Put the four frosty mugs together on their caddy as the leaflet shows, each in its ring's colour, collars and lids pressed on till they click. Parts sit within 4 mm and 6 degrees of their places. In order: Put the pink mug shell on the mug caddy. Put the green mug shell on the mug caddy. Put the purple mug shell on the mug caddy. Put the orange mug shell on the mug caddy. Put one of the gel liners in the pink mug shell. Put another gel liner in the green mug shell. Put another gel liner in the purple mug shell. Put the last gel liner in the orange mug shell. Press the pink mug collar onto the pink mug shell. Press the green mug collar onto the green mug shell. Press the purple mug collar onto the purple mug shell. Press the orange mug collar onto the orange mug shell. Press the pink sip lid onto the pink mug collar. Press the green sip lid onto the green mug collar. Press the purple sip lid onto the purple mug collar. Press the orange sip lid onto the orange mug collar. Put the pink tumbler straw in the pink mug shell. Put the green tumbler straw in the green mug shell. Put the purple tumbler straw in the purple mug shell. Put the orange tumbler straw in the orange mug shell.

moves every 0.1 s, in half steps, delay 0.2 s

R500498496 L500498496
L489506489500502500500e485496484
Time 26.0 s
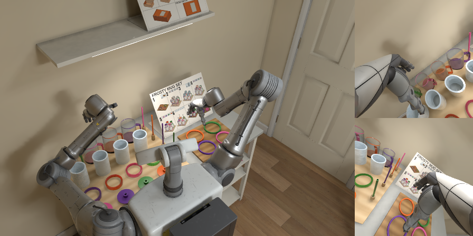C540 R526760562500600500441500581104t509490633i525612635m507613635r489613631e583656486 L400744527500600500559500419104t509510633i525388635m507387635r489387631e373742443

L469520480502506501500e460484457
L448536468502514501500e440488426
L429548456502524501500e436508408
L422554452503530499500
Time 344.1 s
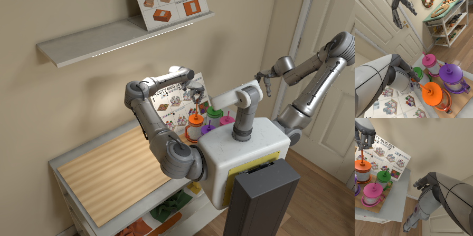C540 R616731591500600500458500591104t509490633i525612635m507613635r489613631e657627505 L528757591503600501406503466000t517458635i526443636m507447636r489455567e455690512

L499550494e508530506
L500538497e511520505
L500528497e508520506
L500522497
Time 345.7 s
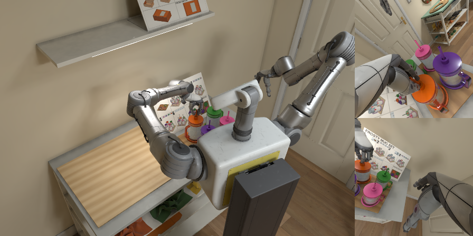C540 R616731591500600500458500591104t509490633i525612635m507613635r489613631e657627505 L527772591503600502406503465012t516464635i527434637m507437636r489456567e456698512

L479420468499500502500t499508500i499494499m500493500
L466432451498500503500t498510500i500490500m500491500r500500502
L453442438498500503500t498511500i500489500m500490500
L447448429498500503500t498511500i500489500m500489500
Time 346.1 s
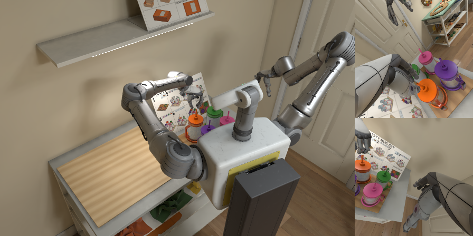C540 R616731591500600500458500591104t509490633i525612635m507613635r489613631e657627505 L524756585502600501406502465023t515470634i525431635m507430635r489457570e449686508

L447454429t498511500i500489500m500489500e443460448
L453458435t499509500i500491500m500490500e453466452
L462466449t499505500m500494500e465478463
L474476464t500501500
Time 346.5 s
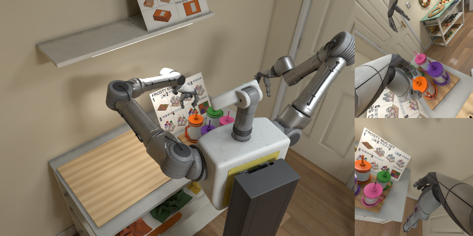C540 R616731591500600500458500591104t509490633i525612635m507613635r489613631e657627505 L513746572500600501406501465050t513483634i525417635m507417635r489457571e437677496

L487488481
L494496491
hold
hold
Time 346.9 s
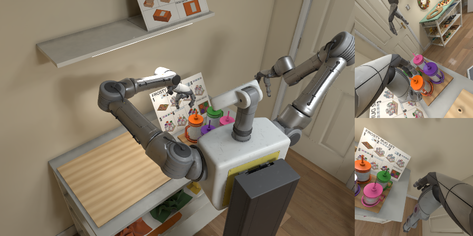C540 R616731591500600500458500591104t509490633i525612635m507613635r489613631e657627505 L509743567500600501406501465054t513484634i525415635m507414635r489457571e433674492

hold
hold
hold
hold
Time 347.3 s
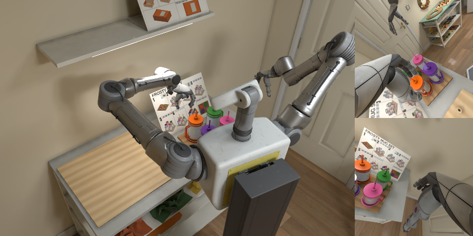C540 R616731591500600500458500591104t509490633i525612635m507613635r489613631e657627505 L509743567500600500406500465054t513484634i525415635m507414635r489457571e433674492

hold
hold
hold
hold
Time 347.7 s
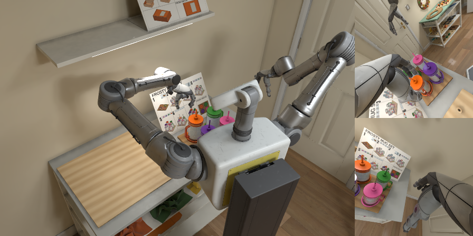C540 R616731591500600500458500591104t509490633i525612635m507613635r489613631e657627505 L509743567500600500406500465054t513484634i525415635m507414635r489457571e433675492

done
